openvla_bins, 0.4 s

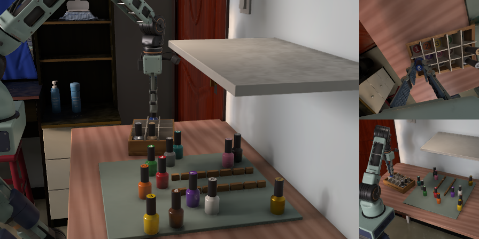R -91 -49 1577, 0 95 30, 2 30 -95, 20. Base. Camera 536, 0 -95 -30

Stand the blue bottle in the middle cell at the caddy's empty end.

128 135 130 128 128 128 64 128 128 128
